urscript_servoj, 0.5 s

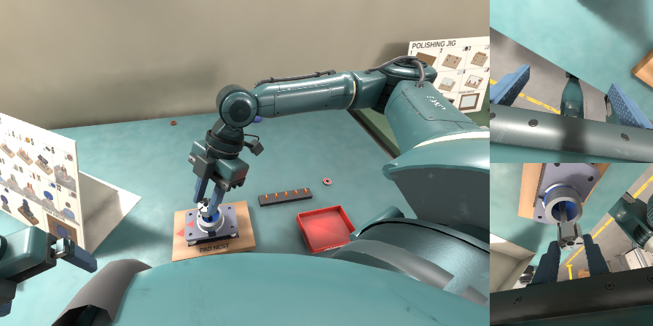R joints 81 51 -87 125 101 -66 143, 328 -78 160, -16 46 -87, -95 -30 1, 33. L joints 102 58 -106 135 -90 81 -104, 318 200 154, -1 0 -100, 0 -100 0, 110. Torso joints 461. Base. Head -30 48. Camera 98 -39 527, 58 -33 -74, -50 -87 0
servoj([1.4170, 0.8881, -1.5238, 2.1803, 1.7603, -1.1534, 2.4931]) # right
rq_move(178) # right
servoj([1.7761, 1.0164, -1.8552, 2.3529, -1.5640, 1.4211, -1.8204]) # left
rq_move(0) # left
set_torso([0.461])
set_base([0.000, 0.000, 0.0000])
set_head([-0.5237, 0.8383])

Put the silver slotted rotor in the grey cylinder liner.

servoj([1.3988, 0.8844, -1.5332, 2.1604, 1.7455, -1.1437, 2.4732]) # right
rq_move(255) # right
set_base([0.000, 0.000, 0.0003])
